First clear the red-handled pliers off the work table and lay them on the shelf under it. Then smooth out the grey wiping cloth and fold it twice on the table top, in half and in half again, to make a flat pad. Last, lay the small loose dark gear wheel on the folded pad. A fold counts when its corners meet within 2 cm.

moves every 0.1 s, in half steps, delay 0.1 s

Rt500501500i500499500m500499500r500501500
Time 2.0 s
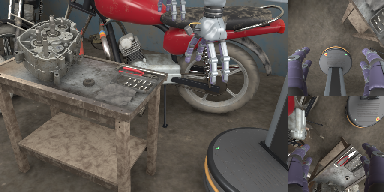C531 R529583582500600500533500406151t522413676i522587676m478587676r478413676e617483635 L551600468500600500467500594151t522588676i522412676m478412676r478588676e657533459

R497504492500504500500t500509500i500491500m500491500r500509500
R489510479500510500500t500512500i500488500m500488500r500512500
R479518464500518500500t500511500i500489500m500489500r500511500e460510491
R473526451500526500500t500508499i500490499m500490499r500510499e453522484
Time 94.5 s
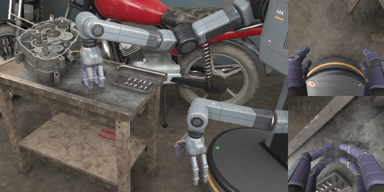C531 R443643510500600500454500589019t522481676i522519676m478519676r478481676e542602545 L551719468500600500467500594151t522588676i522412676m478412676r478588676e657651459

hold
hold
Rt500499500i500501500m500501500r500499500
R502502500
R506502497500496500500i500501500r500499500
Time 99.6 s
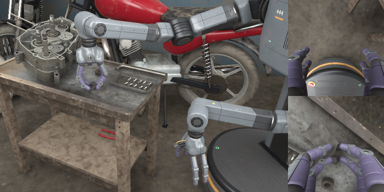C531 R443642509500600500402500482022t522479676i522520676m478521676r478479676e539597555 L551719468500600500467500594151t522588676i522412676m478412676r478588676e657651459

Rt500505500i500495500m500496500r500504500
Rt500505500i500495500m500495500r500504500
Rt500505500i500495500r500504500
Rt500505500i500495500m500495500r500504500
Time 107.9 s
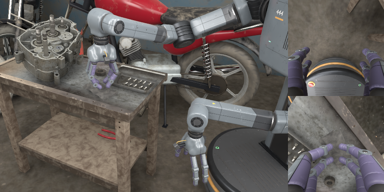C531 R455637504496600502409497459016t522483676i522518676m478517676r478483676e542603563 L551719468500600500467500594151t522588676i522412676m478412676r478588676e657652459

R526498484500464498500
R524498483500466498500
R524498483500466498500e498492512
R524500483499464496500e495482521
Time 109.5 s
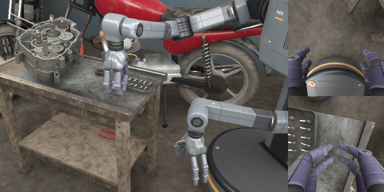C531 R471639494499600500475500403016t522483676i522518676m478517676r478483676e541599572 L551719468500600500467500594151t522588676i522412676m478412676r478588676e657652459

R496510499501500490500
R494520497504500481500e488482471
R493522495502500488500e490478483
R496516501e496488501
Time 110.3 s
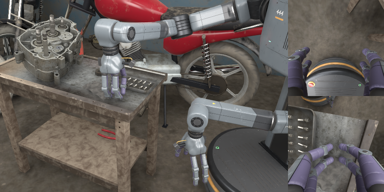C531 R470643493508600501475503403016t522483676i522518676m478517676r478483676e539596569 L551719468500600500467500594151t522588676i522412676m478412676r478588676e657652459

hold
Rm500502501
R500506502t500498500i500502500m500504501r500497501
hold
R503506504t500497500i500503500m500506501r500494501
R503506506m500507501r500494501
R501506506t500497500i500504500m500508501r500492501
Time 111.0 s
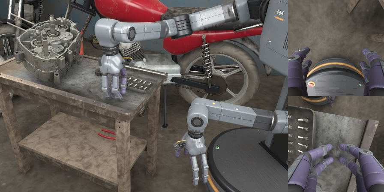C531 R470643494508600501475503403020t522480676i522520676m478518676r478482676e540596569 L551719468500600500467500594151t522588676i522412676m478412676r478588676e657651459

R501506506i500503500m500508501r500492501
R503506506t500496500i500504500m500509501r500491500
R503506506498500500500m500509501r500491500
Rt500496500i500503500m500510501r500491500
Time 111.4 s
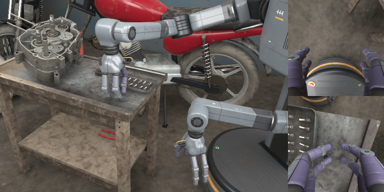C531 R470643494508600501475503403026t522478676i522523676m478522675r478477676e540596570 L551719468500600500467500594151t522588676i522412676m478412676r478588676e657651459

R501504504m500510502r500493501
R501504504500500498500
Ri500501500r500497501
Rr500499501
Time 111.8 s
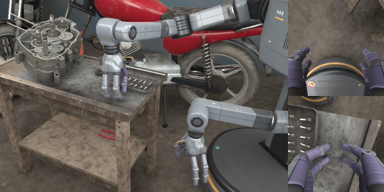C531 R470643495507600500475502403033t522473676i522526676m478528675r478469676e540596572 L551719468500600500467500594151t522588676i522412676m478412676r478588676e657652459

Rm500505502r500500501
Rr500501501
Rm500504502r500501501
Rm500503502r500501501
R502504500t500498500i500502500m500505502r500499501
R502494500m500505501r500499500
R500482500500502498500t500499500
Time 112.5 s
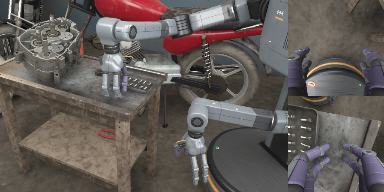C531 R470643496507600500475502403035t522473676i522527676m478529676r478471677e540596572 L551719468500600500467500594151t522588676i522412676m478412676r478588676e657651459

R496476503500510500500m500501500
R493480505502520500500m500497499r500501499
R489490506502528500500m500496499
R487496506502534502500m500496499
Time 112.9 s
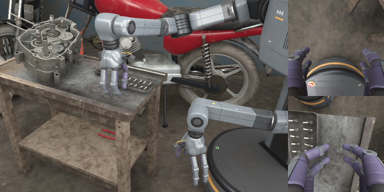C531 R469639496508600500465503406037t522472676i522528676m478531677r478471676e540595571 L551719468500600500467500594151t522588676i522412676m478412676r478588676e657652459

R487498508502536502500
R487498508502536502500
R485498508502536502500
R485498508502536502500
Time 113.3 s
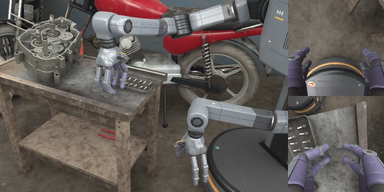C531 R466638498507600500440504420037t522472676i522528676m478529676r478472676e540595570 L551719468500600500467500594151t522588676i522412676m478412676r478588676e657651459

R487498508502536502500
R487500510502536502500
R487500508502536502500
R487498508502536502500
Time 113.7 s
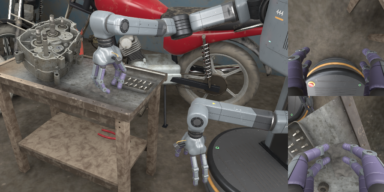C531 R463638500506600500423504437037t522472676i522528676m478529676r478472676e540596569 L551719468500600500467500594151t522588676i522412676m478412676r478588676e657651459

R485496508502536502500e498494498
R485498508502536502500
R487498508502536502500
R487498506500536502500
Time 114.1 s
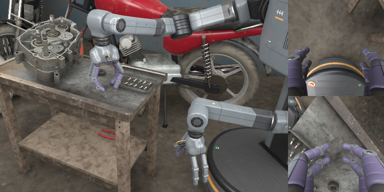C531 R460638502504600500407504464037t522472676i522528676m478529676r478472676e539595568 L551719468500600500467500594151t522588676i522412676m478412676r478588676e657651459

R487498508500536502500
R487500508502536502500
R487500508502536502500
R485498508500536502500
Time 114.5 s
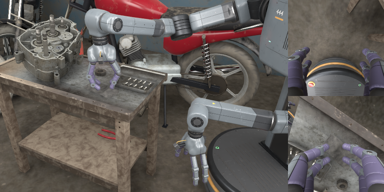C531 R457637503503600500400503492037t522472676i522528676m478529676r478472676e539596567 L551719468500600500467500594151t522588676i522412676m478412676r478588676e657651459

R487498508500534502500
R487498508500534502500
R487498508500536502500
R485498508500536502500
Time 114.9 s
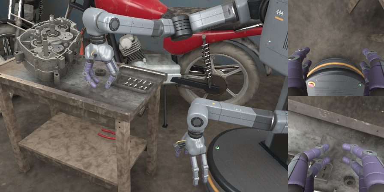C531 R453637505502600499402502519037t522472676i522528676m478529676r478472676e539596565 L551719468500600500467500594151t522588676i522412676m478412676r478588676e657651459

R487498506502536502500
R487500508502536502500
R491504505500534502500e500500500
R496510503500530502500e500502502
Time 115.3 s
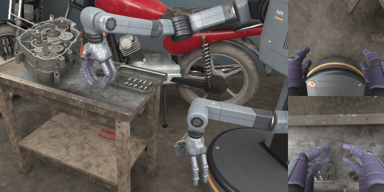C531 R451637507501600500410501543037t522472676i522528676m478529676r478472676e539596563 L551719468500600500467500594151t522588676i522412676m478412676r478588676e657651459

R500506500500518502500
R502502500500506500500
hold
hold
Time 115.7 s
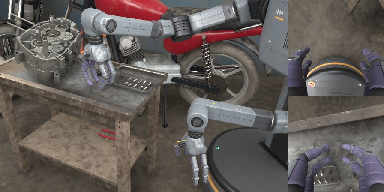C531 R450638507500600500417501556037t522472676i522528676m478529676r478472676e539597564 L551719468500600500467500594151t522588676i522412676m478412676r478588676e657651459

R501502496511502492500
R503506492520506487500
R505510489524506485500
R505512493520506487500
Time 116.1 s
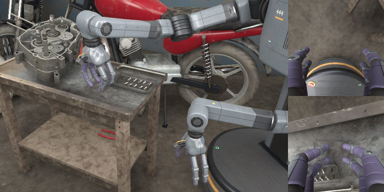C531 R451639506507599509419501558037t522472676i522528676m478529676r478472676e538593557 L551719468500600500467500594151t522588676i522412676m478412676r478588676e657651459

R504512497513504494500
R502516500504500499500
R503514504491500507500
R503510506482500513500
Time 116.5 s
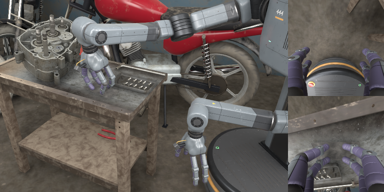C531 R452642506512598517420500560037t522472676i522528676m478529676r478472676e537590549 L551719468500600500467500594151t522588676i522412676m478412676r478588676e657651459

R503510506478500515500
R503510506480500515500
R503510504487500510500
hold
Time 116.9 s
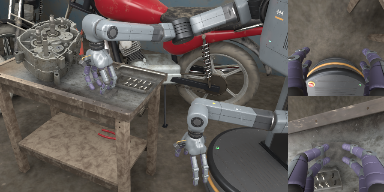C531 R452643506500600501420499560036t522472676i522527676m478529676r478472676e540599563 L551719468500600500467500594151t522588676i522412676m478412676r478588676e657651459

Ri500502500
Rr500499501
Ri500502501
Rt499499500
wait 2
Rt500504500i500495500m500495500r500504500
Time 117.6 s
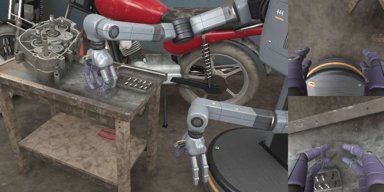C531 R452643506500600500420499560038t522471676i522528676m478529676r478472676e541600564 L551719468500600500467500594151t522588676i522412676m478412676r478588676e657651459

Rr500505500
Rt501505500i500495500m500495500
Rt501505500i500495500m500495500r500504500
Ri500496500m500495500r500504500
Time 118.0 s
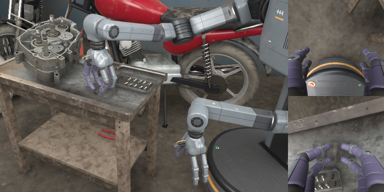C531 R452643506499600500420499560030t522475676i522524676m478525676r478476676e541600564 L551719468500600500467500594151t522588676i522412676m478412676r478588676e657651459

Rt500504500i500496500m500495500r500504500
Rt500504500i500496500m500495500r500504500
Rt500504500i500496500m500495500r500504500
Rt500504500i500496500m500495500
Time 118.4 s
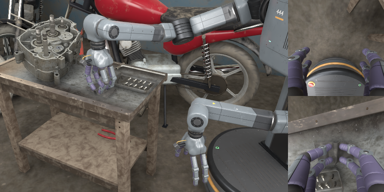C531 R452643506500600500420499560019t522481676i522519675m478518676r478481675e541600564 L551719468500600500467500594151t522588676i522412676m478412676r478588676e657651459

Rt500504501i500496501m500495500r500503501
Rt500504501m500495500r500503501
Rt500504500i500496500m500495500r500504500
R500508500t500505500i500495500m500495500r500505500
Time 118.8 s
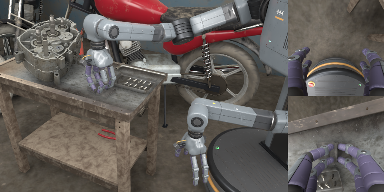C531 R452643506499600500420499560009t522486676i522514676m478513676r478485676e541600564 L551719468500600500467500594151t522588676i522412676m478412676r478588676e657651459

Rt500505500i500495500m500495500r500505500
Rt500505500m500495500
Rt500501500i500499500m500494500r500505500
Rt500500499m500493499r500506499
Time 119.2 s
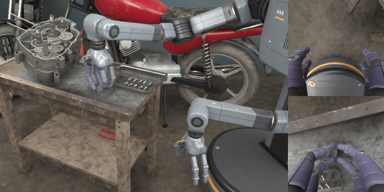C531 R452643506499600500420499560003t522489677i522512677m478509677r478488677e541600564 L551719468500600500467500594151t522588676i522412676m478412676r478588676e657651459

Rm500497499r500504499
R502510500t500511495i500486494m500485492r500514493
Rt500520491i500475487m500474485r500526486
Rt500526487i500467481m500465478r500535480
Rm500465479r500534481
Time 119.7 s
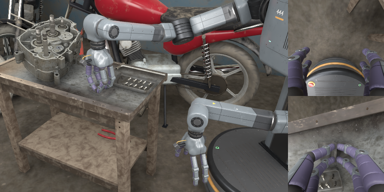C531 R452643506500600500420499560002t522490676i522510676m478508677r478488676e541600564 L551719468500600500467500594151t522588676i522412676m478412676r478588676e657651459

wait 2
R500496500
R500482500
R500464500
R500448500
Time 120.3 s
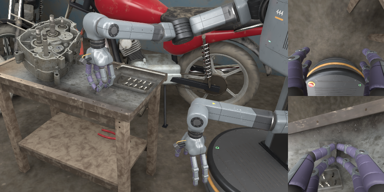C531 R452641506500600500420500560000t523491676i522510675m478508676r478488676e540599564 L551719468500600500467500594151t522588676i522412676m478412676r478588676e657651459

R500442498500498500500
R500444498500496500500e490474499
R493454495498490502500
R489468491499482504500
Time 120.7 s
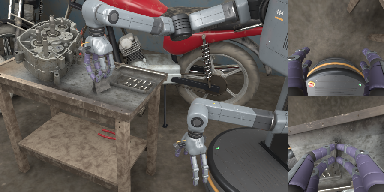C531 R452629506499600500419499558000t523491676i522510675m478508676r478488676e539595564 L551719468500600500467500594151t522588676i522412676m478412676r478588676e657651459

R484484486499474508500
R481496482499468510500
R480500483499466510500
R480498483499466510500
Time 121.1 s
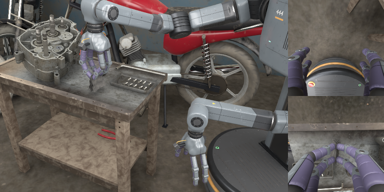C531 R448626503493600499408495540000t523491676i522510676m478508676r478489676e537592563 L551719468500600500467500594151t522588676i522412676m478412676r478588676e657652459

R480500483497466510500
R480500483497466510500
R480500485499466510500
R480498483499466510500
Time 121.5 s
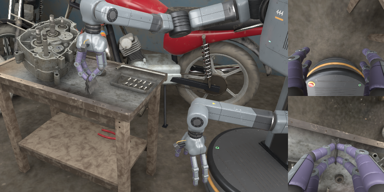C531 R443626499487599495402488514000t523491676i522510676m478508676r478489676e537591562 L551719468500600500467500594151t522588676i522412676m478412676r478588676e657652459

R480498483497466510500
R480498483497466510500
R480500485497466510500
R480500485497466510500
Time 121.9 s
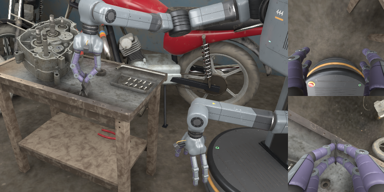C531 R438625495482598490403480489000t523491676i522510676m478508676r478489676e536589561 L551719468500600500467500594151t522588676i522412676m478412676r478588676e657652459

R478500485499466510500e500490502
R480498483499466510500
R480498483497466510500
R480500483497466510500
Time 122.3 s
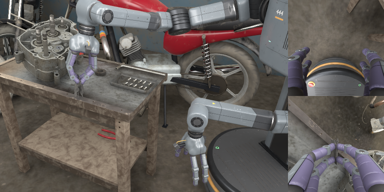C531 R433625491478596483411473464000t523491676i522510676m478508676r478489676e536587560 L551719468500600500467500594151t522588676i522412676m478412676r478588676e657651459

R478500485499466510500
R478498483500466512500
R480498483498466512500
R480500485497466510500
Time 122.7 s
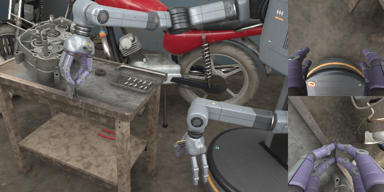C531 R429625487476594477423467445000t523491676i522510676m478508676r478489676e535586557 L551719468500600500467500594151t522588676i522412676m478412676r478588676e657651459

R480508485497466508500
R481518480495466509500
R483530478493468509500
R487540480491468509500
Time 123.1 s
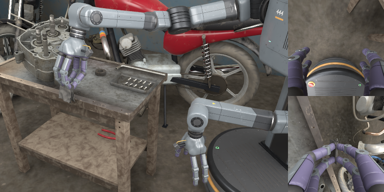C531 R424627483477592469443461428000t523491676i522510676m478508676r478489676e535584553 L551719468500600500467500594151t522588676i522412676m478412676r478588676e657651459

R490540483491472507500
R492534487493480505500
R497516490496490503500
R500504498
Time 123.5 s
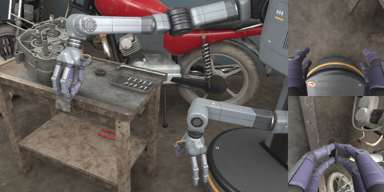C531 R422636479480588458461453420000t523491676i522510676m478508676r478489676e535584548 L551719468500600500467500594151t522588676i522412676m478412676r478588676e657651459

hold
hold
hold
hold
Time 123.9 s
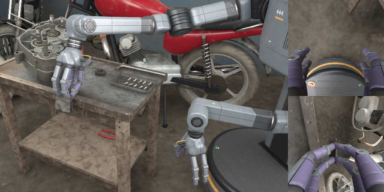C531 R422636479480588458462453420000t523491676i522510676m478508676r478489676e535584548 L551719468500600500467500594151t522588676i522412676m478412676r478588676e657651459

hold
R506502513
R512506527500498502500
R516510542
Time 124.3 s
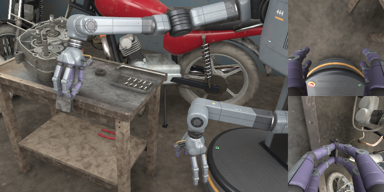C531 R423636480480588458462453420000t523491676i522510676m478508676r478489676e535585550 L551719468500600500467500594151t522588676i522412676m478412676r478588676e657651459

R521510550e512528573
R525508551e514524575
R525504551498500498500
R525504551
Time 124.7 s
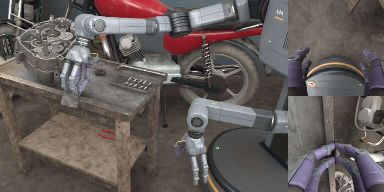C531 R427638491479588458462453420000t523491676i522510676m478508676r478489676e538592565 L551719468500600500467500594151t522588676i522412676m478412676r478588676e657651459

R523504549
R522504545
R520504544
R520506542
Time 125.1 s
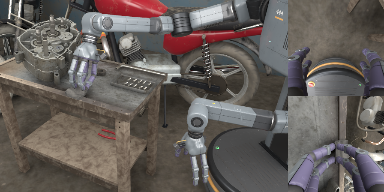C531 R433639502479588457462453421000t523491676i522510676m478508676r478489676e541596578 L551719468500600500467500594151t522588676i522412676m478412676r478588676e657651459

R519508540
R519508540
R517508538
R514508532
